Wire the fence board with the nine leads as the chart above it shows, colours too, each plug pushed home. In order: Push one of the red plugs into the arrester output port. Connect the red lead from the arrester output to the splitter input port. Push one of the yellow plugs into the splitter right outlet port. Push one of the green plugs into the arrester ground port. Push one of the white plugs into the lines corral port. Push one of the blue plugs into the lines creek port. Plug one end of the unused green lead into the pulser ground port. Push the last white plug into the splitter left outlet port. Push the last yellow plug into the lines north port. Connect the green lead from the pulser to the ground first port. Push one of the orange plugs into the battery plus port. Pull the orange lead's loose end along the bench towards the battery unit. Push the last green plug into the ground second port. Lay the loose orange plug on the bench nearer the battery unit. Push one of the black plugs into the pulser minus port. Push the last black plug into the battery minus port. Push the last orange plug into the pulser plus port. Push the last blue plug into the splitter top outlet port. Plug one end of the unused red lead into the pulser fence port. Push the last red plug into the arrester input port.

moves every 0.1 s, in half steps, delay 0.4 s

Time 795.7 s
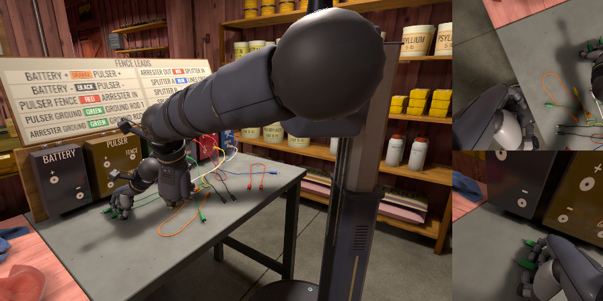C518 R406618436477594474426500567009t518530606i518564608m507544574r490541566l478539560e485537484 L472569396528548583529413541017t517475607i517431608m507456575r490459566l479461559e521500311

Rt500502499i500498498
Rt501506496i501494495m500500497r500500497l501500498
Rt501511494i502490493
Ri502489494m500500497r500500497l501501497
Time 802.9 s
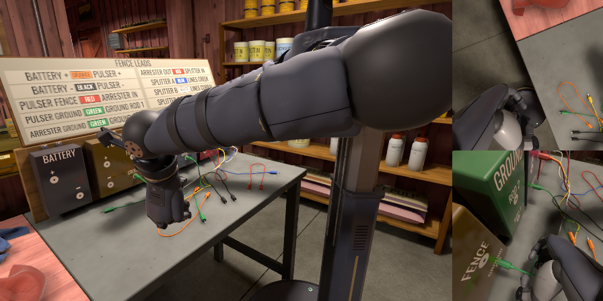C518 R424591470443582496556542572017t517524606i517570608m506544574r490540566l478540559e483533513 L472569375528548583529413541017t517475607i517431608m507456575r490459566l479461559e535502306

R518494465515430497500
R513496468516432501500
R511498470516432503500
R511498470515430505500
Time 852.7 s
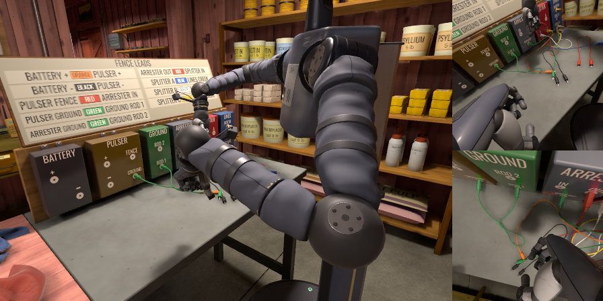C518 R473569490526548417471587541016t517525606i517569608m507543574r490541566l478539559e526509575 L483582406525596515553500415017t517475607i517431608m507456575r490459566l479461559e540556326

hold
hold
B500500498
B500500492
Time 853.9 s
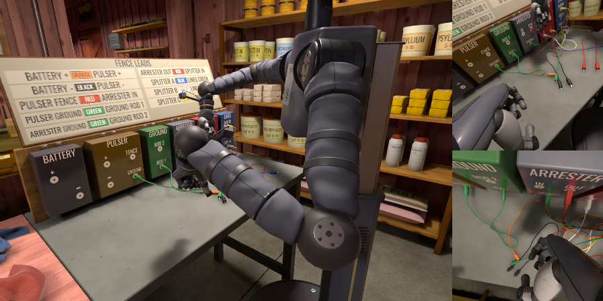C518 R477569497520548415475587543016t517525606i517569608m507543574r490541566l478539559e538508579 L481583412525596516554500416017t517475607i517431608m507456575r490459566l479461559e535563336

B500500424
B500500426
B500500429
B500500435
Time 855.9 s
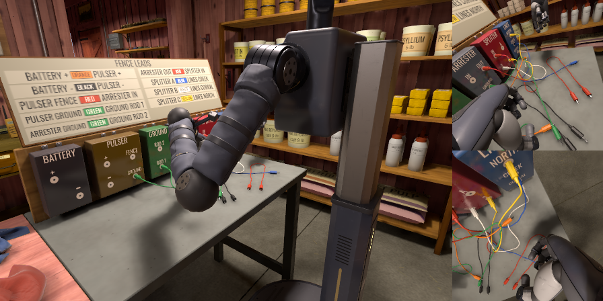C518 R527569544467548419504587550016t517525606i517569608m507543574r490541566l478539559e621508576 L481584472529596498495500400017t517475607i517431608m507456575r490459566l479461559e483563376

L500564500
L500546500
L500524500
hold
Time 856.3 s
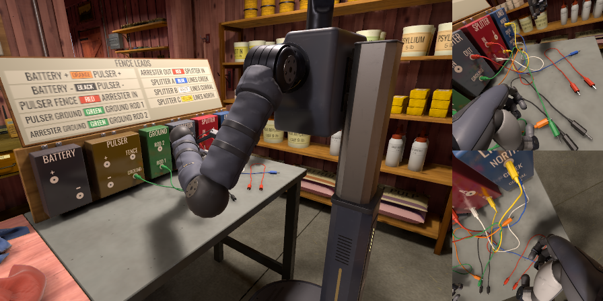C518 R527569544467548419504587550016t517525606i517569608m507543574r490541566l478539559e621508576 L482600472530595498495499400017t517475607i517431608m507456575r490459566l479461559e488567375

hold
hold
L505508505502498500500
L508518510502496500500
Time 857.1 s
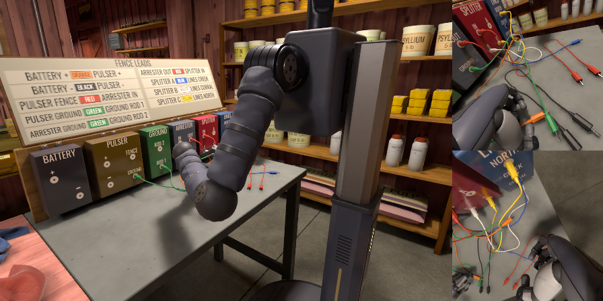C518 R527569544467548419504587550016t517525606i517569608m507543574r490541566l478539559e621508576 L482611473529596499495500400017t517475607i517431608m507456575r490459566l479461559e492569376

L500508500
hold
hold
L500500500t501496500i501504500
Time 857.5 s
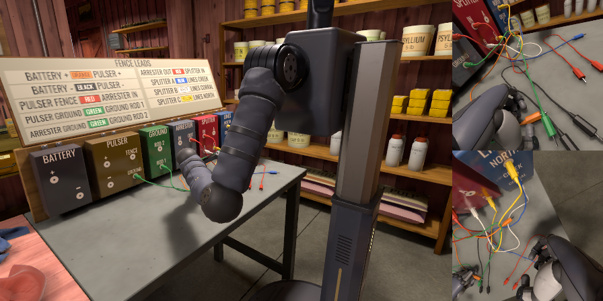C518 R527569544467548419504587550016t517525606i517569608m507543574r490541566l478539559e621508576 L484617475529596500498500400017t517475607i517431608m507456575r490459566l479461559e495571377

Li501505500
hold
Lt500497500i500505500
Li500505500
Lt500498500i500505500
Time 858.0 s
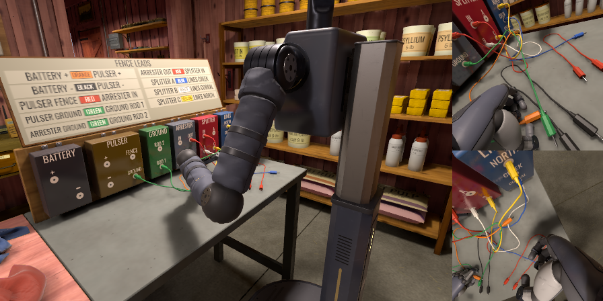C518 R527569544467548419504587550016t517525606i517569608m507543574r490541566l478539559e621508576 L484618475529596500498500400016t517475607i517432608m507456575r490459566l479461559e496571377

Lt500497500i501505500
Lt500497500i501505500
Lt500496500i501505500
Lt500499499i500502499m500500499
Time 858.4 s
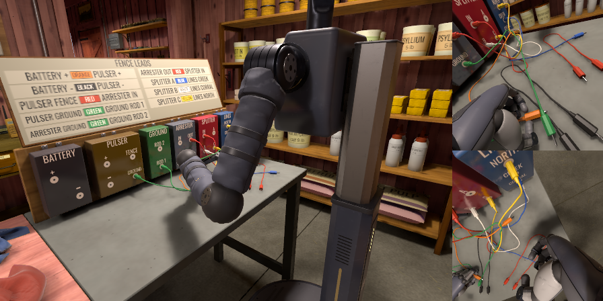C518 R527569544467548419504587550016t517525606i517569608m507543574r490541566l478539559e621508576 L484618475529596500498500400008t517470607i518439608m507456575r490459566l479461559e496571377

Lt501494496i501506496m500500497r500500498l500500498
Lt502489494i502510493r500500497
Lt501488494m500500497l500500497
Lt501488494i502512493m500500497r500500497
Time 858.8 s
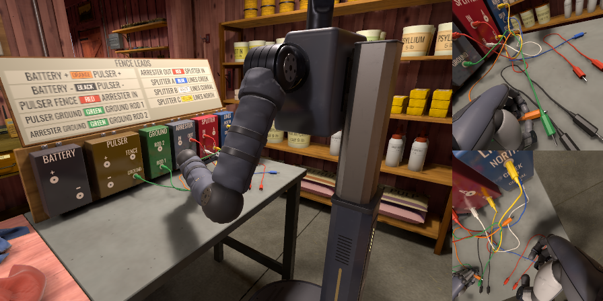C518 R527569544467548419504587550016t517525606i517569608m507543574r490541566l478539559e621508576 L484618475529596500498500400004t517468607i519443609m507456575r490459566l479461559e496571377

Li502512494m500500497r500500497l501499498
Lm500500497l501499498
Lm500500497r500500497l501499498
hold
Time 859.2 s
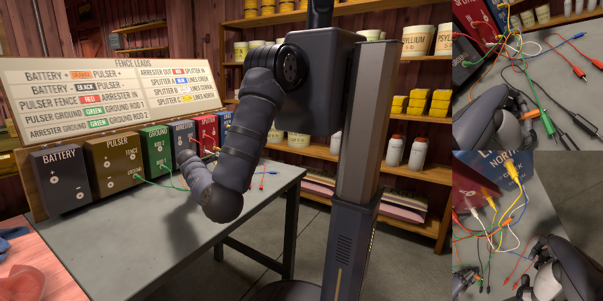C518 R527569544467548419504587550016t517525606i517569608m507543574r490541566l478539559e621508576 L484618475529596500498500400002t518466606i519443607m507456571r490459563l479460557e496571377

Lm500500497r500499497l500500498
L498498500t502486493i503514492m500500497l500500498
L490496500t502481489i504519487
L480488500t502480488m500499498r499499498l500499499
L478468499t502479488i504520487l500499499
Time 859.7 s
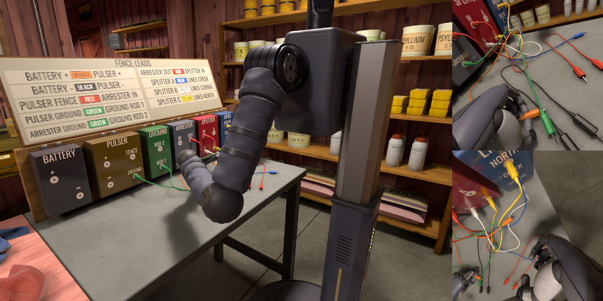C518 R527569544467548419504587550016t517525606i517569608m507543574r490541566l478539559e621508576 L484618475529596500498500400002t518466606i519443608m507456567r490459560l479459554e496571377

L480448496498504500500i504520487m500499499
L488438477494520499500
L495436456490538498500
L499448447488548498500
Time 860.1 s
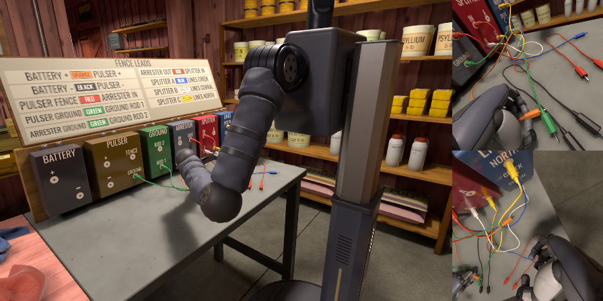C518 R527569544467548419504587550016t517525606i517569608m507543574r490541566l478539559e621508576 L482617475528596500498500400001t518466606i519444607m507456564r490458557l479459552e494571377

L500464443486550497500t503479487i504520486r500499499
L500472443486552499500
L498476442485552501500
L494478443485550503500
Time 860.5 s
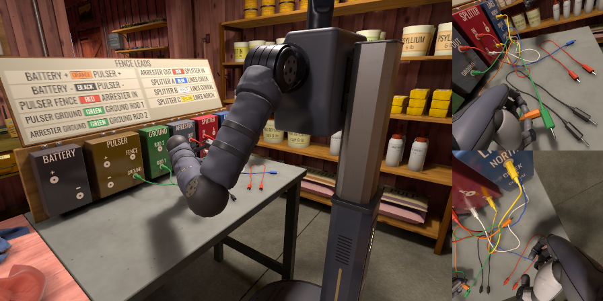C518 R527569544467548419504587550016t517525606i517569608m507543574r490541566l478539559e621508576 L479606471528596494488498401002t517466606i519444608m507455563r490458556l478458551e486566376

L489480445487550503500
L485484446487550505500
L482486449486550507500e461458500
L478488448488550508500e454444494
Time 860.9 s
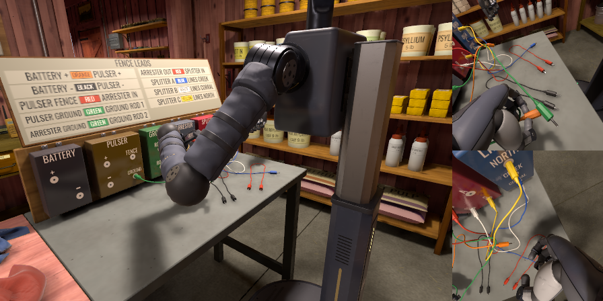C518 R527569544467548419504587550016t517525606i517569608m507543574r490541566l478539559e621508576 L478598457521594473448487415001t518466606i519444608m507455563r490457556l478458551e476559376

L474490448488548508500e457440491
L472490447490548510500e465444491
L472490447491548512500e472446486
L473492445494548511500e484454480
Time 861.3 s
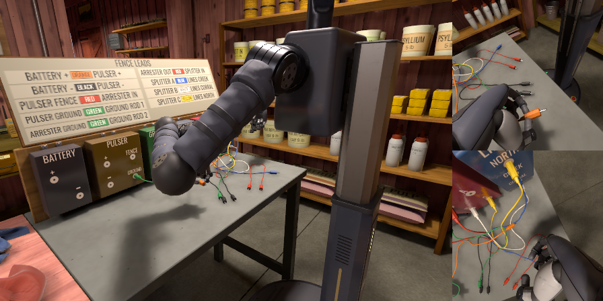C518 R527569544467548419504587550016t517525606i517569608m507543574r490541566l478539559e621508576 L475594446506591460424478438001t518466606i519444608m507455563r490457556l478458551e469552377

L471492445494550511500e491458476
L469492442496550511500e494452470
L468492440498550510500
L464492437500550510500
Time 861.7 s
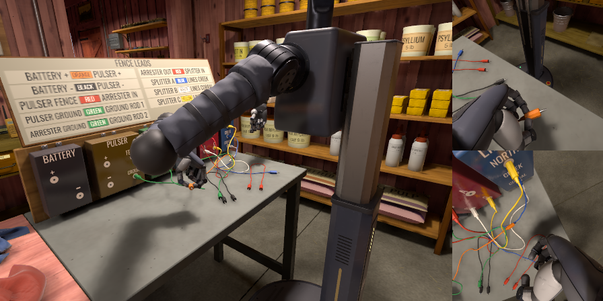C518 R527569544467548419504587550016t517525606i517569608m507543574r490541566l478539559e621508576 L468591433480587455409467476001t518466606i519444608m507455563r490457556l478458551e461539374

L463492435500550508500
L461492433503550507500
L459494432503550507500
L460494436503548507500
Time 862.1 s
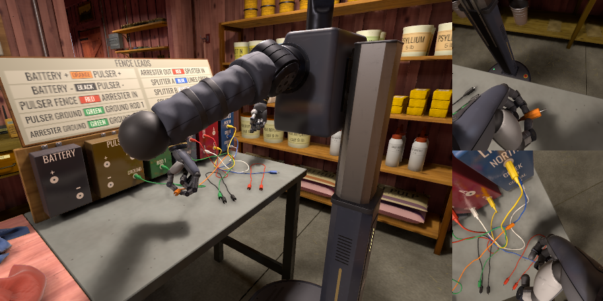C518 R527569544467548419504587550016t517525606i517569608m507543574r490541566l478539559e621508576 L461590422460583462409460508001t518466606i519444608m507455563r490457556l478458551e460529368

L465494444503542505500
L475494456502532502500
L482496470502524502500
L489498483
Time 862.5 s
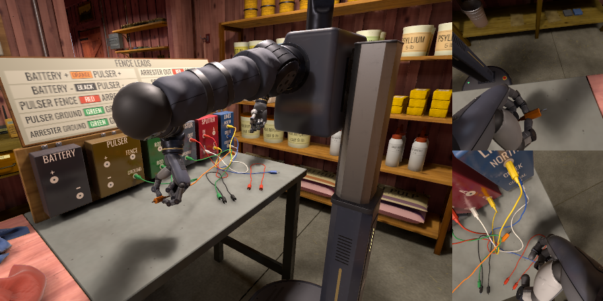C518 R527569544467548419504587550016t517525606i517569608m507543574r490541566l478539559e621508576 L451588407442580485423453544001t518466606i519444608m507455563r490457556l478458551e465514355

L497500495500504500500
L500500500
hold
hold
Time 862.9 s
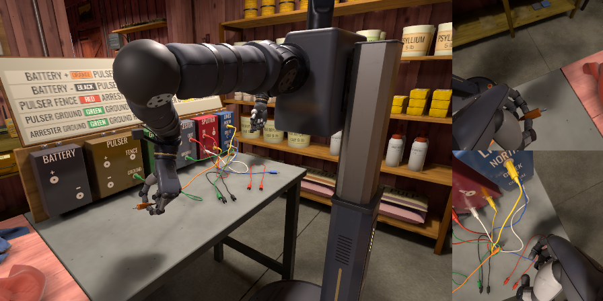C518 R527569544467548419504587550016t517525606i517569608m507543574r490541566l478539559e621508576 L445587398438579502438450561001t518466606i519444608m507455563r490457556l478458551e471501348

hold
hold
hold
hold
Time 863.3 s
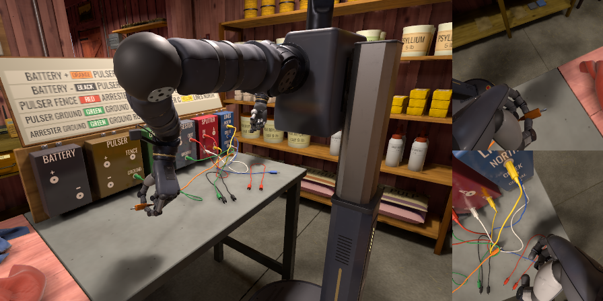C518 R527569544467548419504587550016t517525606i517569608m507543574r490541566l478539559e621508576 L444587397438579503439450562001t518466606i519444608m507455563r490457556l478458551e471499348

hold
hold
L491500502500504500500
L483498505500510500500
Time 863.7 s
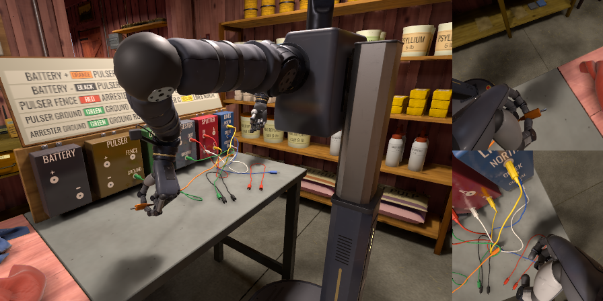C518 R527569544467548419504587550016t517525606i517569608m507543574r490541566l478539559e621508576 L444587397438579503439450562001t518466606i519444608m507455563r490457556l478458551e471500348

L470496508500520500500
L455494509500528500500
L438492513500536500500
L427490517500544500500
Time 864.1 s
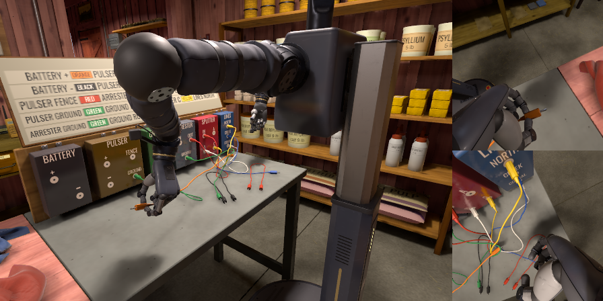C518 R527569544467548419504587550016t517525606i517569608m507543574r490541566l478539559e621508576 L443587397438579503440450563001t518466606i519444608m507455563r490457556l478458551e471500348

L423490518500548500500
L421490518500550500500
L421490518500550500500
L420488520502550500500
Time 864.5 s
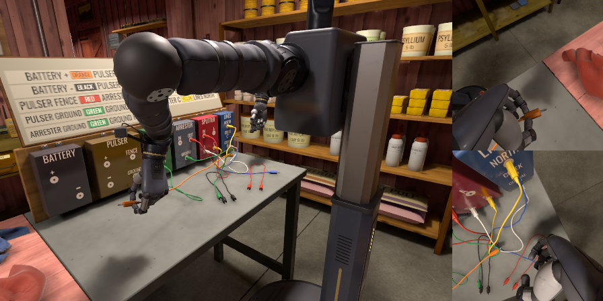C518 R527569544467548419504587550016t517525606i517569608m507543574r490541566l478539559e621508576 L434586400440579515454451574001t518466606i519444608m507455563r490457556l478458551e471500348

L420488520502550500500
L421488518500550500500
L421490518500548500500
L420490522500548502500
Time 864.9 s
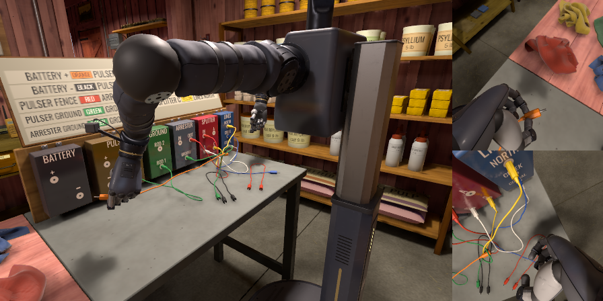C518 R527569544467548419504587550016t517525606i517569608m507543574r490541566l478539559e621508576 L417584405450579536483451585001t518466606i519444608m507455563r490457556l478458551e471500348

L421494524500550502500
L423496527500550500500
L430500530500544500500
L440504532500540502500
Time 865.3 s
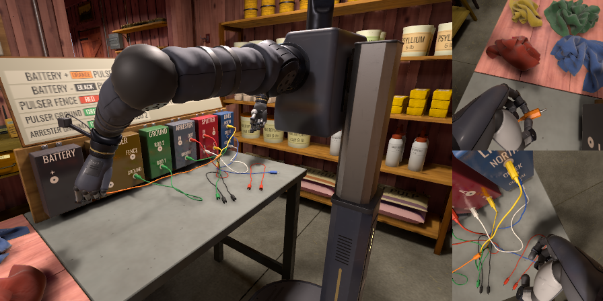C518 R527569544467548419504587550016t517525606i517569608m507543574r490541566l478539559e621508576 L400581410467579552515450585001t518466606i519444608m507455563r490457556l478458551e469504350

L453508531500532502500
L468506524500522502500
L485504513500512502500
hold
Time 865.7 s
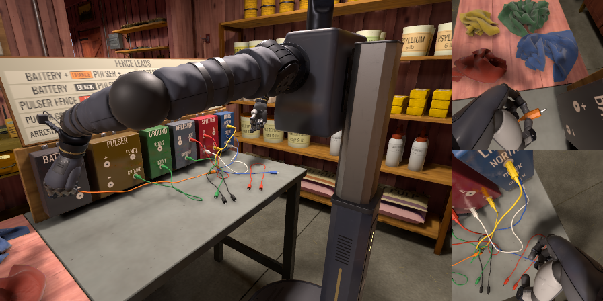C518 R527569544467548419504587550016t517525606i517569608m507543574r490541566l478539559e621508576 L386580415485579560541450576001t518466606i519444608m507455563r490457556l478458551e463513357

hold
hold
L500500500
hold
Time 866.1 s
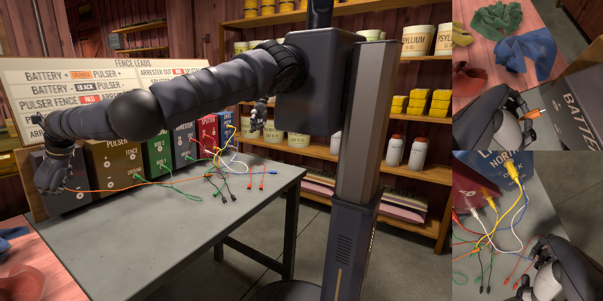C518 R527569544467548419504587550016t517525606i517569608m507543574r490541566l478539559e621508576 L377582421497579562556450566001t518466606i519444608m507455563r490457556l478458551e460520364

L498500502496500497500
L493500505493498492500
L488500508492498490500
L487502512490500488500
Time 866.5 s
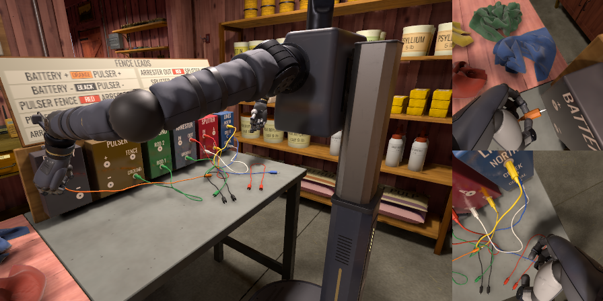C518 R527569544467548419504587550016t517525606i517569608m507543574r490541566l478539559e621508576 L377582422497579562557450566001t518466606i519444608m507455563r490457556l478458551e460520364

L487502512490500490500
L487500512493500492500
L488498510
L490498508498500500500
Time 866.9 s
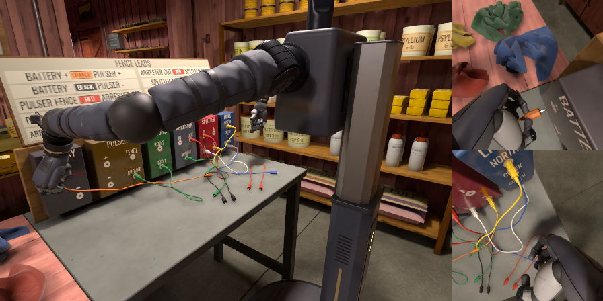C518 R527569544467548419504587550016t517525606i517569608m507543574r490541566l478539559e621508576 L376582422499581559554450568001t518466606i519444608m507455563r490457556l478458551e457522368

L492498507
hold
hold
hold
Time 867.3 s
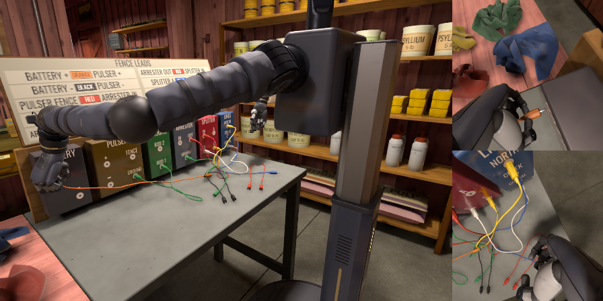C518 R527569544467548419504587550016t517525606i517569608m507543574r490541566l478539559e621508576 L373582425505584555551451571001t518466606i519444608m507455563r490457556l478458551e454524375

L497498505502496502500
L494498509504492503500
L492498511503488505500
L491498514503482505500
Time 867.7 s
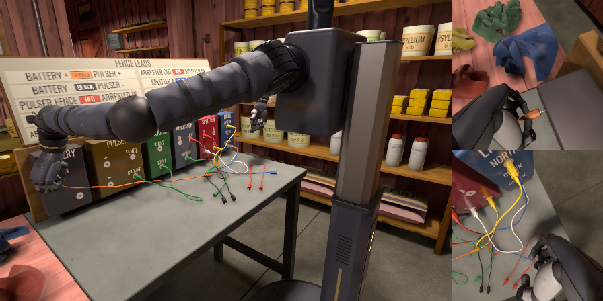C518 R527569544467548419504587550016t517525606i517569608m507543574r490541566l478539559e621508576 L373582425505584554551451571001t517466606i519444608m507455563r490457556l478458551e453524376

L490498518503476507500
L487496522501476506500
L485498521500484502500
L484496525500492500500
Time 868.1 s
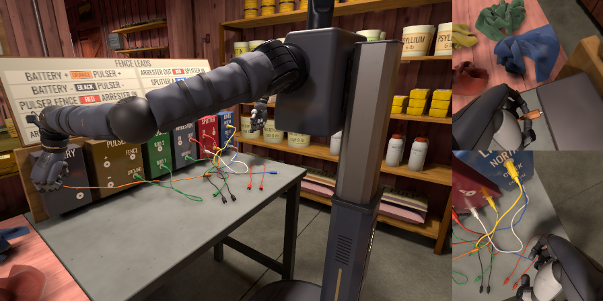C518 R527569544467548419504587550016t517525606i517569608m507543574r490541566l478539559e621508576 L371582426499583555546452574001t516466606i519444608m507455563r490457556l478458551e453524377

hold
R497502504 L489498522
L489498522
hold
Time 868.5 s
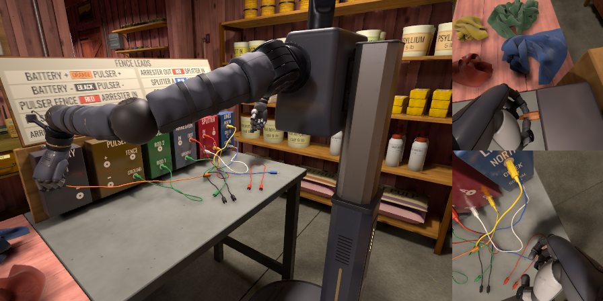C518 R527568543467548419504586550016t517525606i517569608m507543574r490541566l478539559e621508576 L370582427490584554536453580001t513465606i519443608m507455563r490457556l478458551e453525379

R497504505
Lt507483490i504518488
L497498516t503493497i502509496
L504498509t500501500i500501500
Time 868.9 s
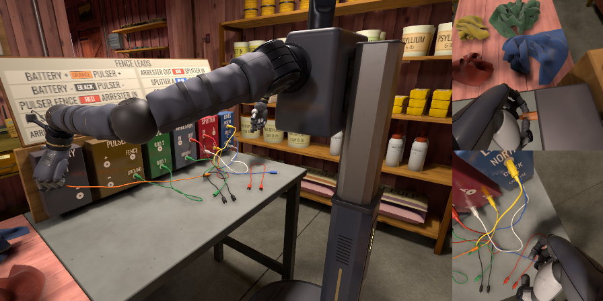C518 R527568543467549419504586550016t517525606i517569608m507543574r490541566l478539559e621508576 L370582428489584553535453581000t512464605i519443608m507455563r490457556l478458551e452525380

L509498506t500502500i500499500
L509498504t499504500i499498499
R500500502 L514486493498508500500t500505500i500498499
L521472476496518501500t501510502i499491499m500501504r500501504l500501502
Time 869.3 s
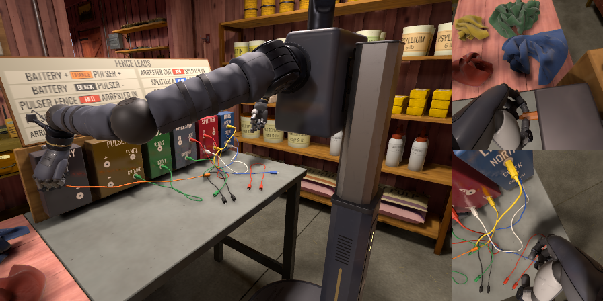C518 R527569543467549419504586550016t517525606i517569608m507543574r490541566l478539559e621508575 L370582428489584554535453581001t513464605i519442608m507455563r490457556l478458551e452525380

R500498498 L547462463493528503500t503507502i498491499m500500506r500501503l501502505
L574460458491536502500t504505500i499493499m500500506r500502507l500501504
L599474468491540502500t503501500i499498500m499500506r500501504l500501502
L615490486491542504500i500501500m499501505l500500502
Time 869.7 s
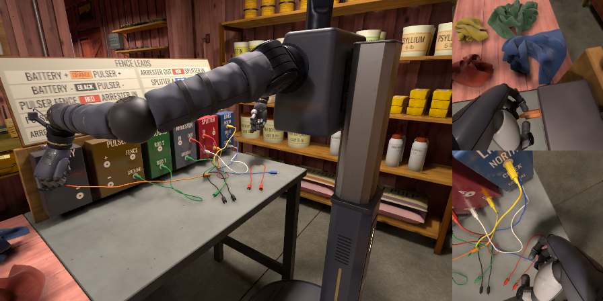C518 R527569544467548419504587550016t517525606i517569608m507543574r490541566l478539559e621508575 L371581427490584554538453580007t512468605i518438609m507455563r490457556l478458551e453524377

L624504506491540504500t501500500m500501504r500500502
R502502502 L624510522491540502500r500500502
L621512538491542504500m500500501r500500502l500500502
L616512549491544506500r500500502
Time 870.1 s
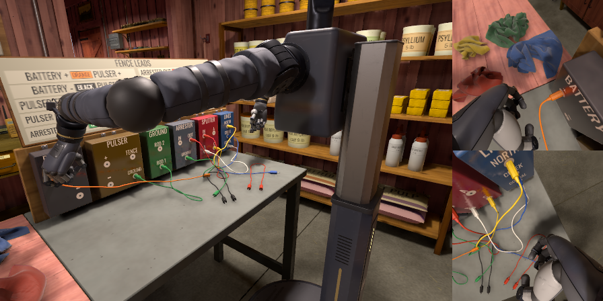C518 R527569543467548419504587550016t517525606i517569608m507543574r490541566l478539559e621508576 L389574419502587549560460569018t516475606i517430607m506456571r490459562l478460555e461514360

L607510565492546507500r500500502
L596508578492548507500l501500501
L587506590494550509500
R500500502 L582506597494550511500
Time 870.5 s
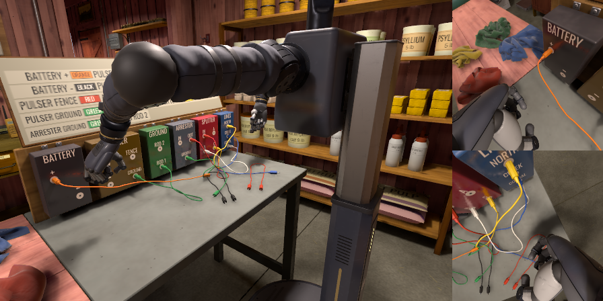C518 R527569544467548419504587550016t517525606i517569608m507543574r490541566l478539559e621508576 L416576424512591540580467550017t517475606i517431607m506456574r490459564l478460558e469502350

L581504599494548511500l500501501
L579504599496548511500e464574564
L577506600498550512500
L574510604499550512500
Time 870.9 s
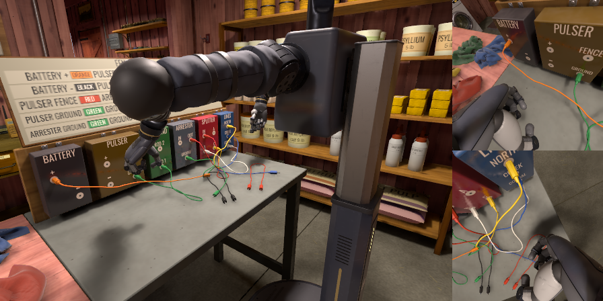C518 R527569544467548419504587550016t517525606i517569608m507543574r490541566l478539559e621508576 L437577441518594529595476519017t517475606i517431607m506456574r490459566l479460559e467508352

L563520607499546512500
L548528612501544513500
L525544612502540511500
L506560606502538509500
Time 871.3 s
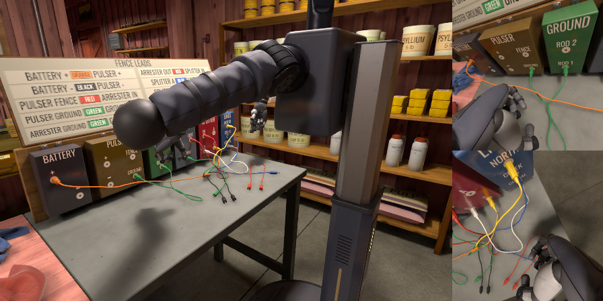C518 R527569544467548419504587550016t517525606i517569608m507543574r490541566l478539559e621508576 L455579462518596519597485483017t517475606i517431607m506456574r490459566l478461560e459524366

L495576581504536509500
L493586552504534509500
L495578523505528507500
L497560505505522505500
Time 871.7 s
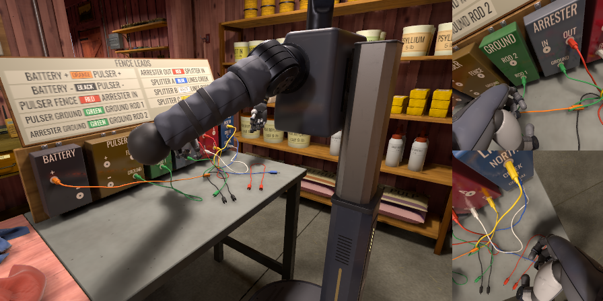C518 R527569544467548419504587550016t517525606i517569608m507543574r490541566l478539559e621508576 L463587486515598513588493453017t517475606i517431607m506456574r490459566l478461560e456540387

L498536498504514503500
hold
L498502498
L498500500500498500500
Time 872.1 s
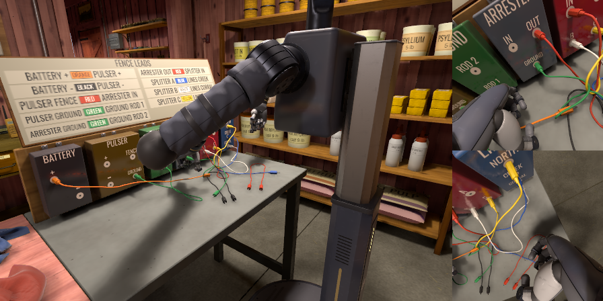C518 R527569544467548419504587550016t517525606i517569608m507543574r490541566l478539559e621508576 L463603497512599512574499433017t517475606i517431607m506456574r490459566l478461560e457546395

hold
hold
L504506503500500502500
L509514508498498502500
L510522512495498503500
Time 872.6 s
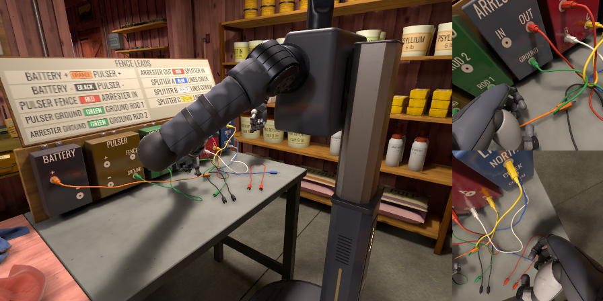C518 R527569544467548419504587550016t517525606i517569608m507543574r490541566l478539559e621508576 L462606496512599513572500430017t517475606i517431607m506456574r490459566l478461560e458547394

L511528515497498504500e489492534
L513528515e461450549
L503522505e445416556
L493512494498498500500e461432539
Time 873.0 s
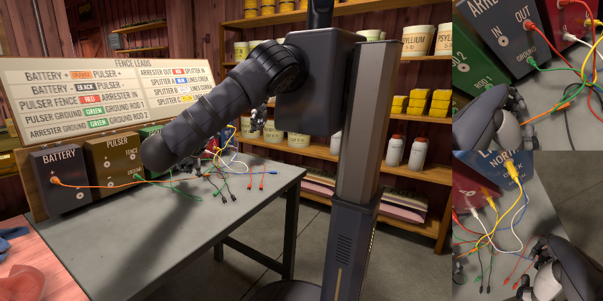C518 R527569544467548419504587550016t517525606i517569608m507543574r490541566l478539559e621508576 L463608498511599512572500431017t517475606i517431607m506456574r490459566l478461560e459548395

Le485470515
hold
hold
hold
